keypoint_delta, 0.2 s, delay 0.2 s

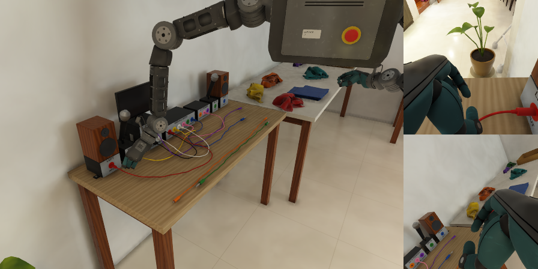R 607 358 1193, -81 44 40, 37 -15 92, 9, tips 18 30 106, 18 64 108, 7 43 75, -10 40 66. L -325 649 972, -45 88 17, 30 -4 95, 8, tips 17 -30 106, 18 -64 107, 7 -43 74, -10 -40 66. Base. Camera 726, 0 46 89, 100 1 0

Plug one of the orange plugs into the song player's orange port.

R500500500499501495502499504t500500500i499500500m500500500r500500500 L591508489483501440508501448t500500500i500500500m500500500r501500500 B500500500
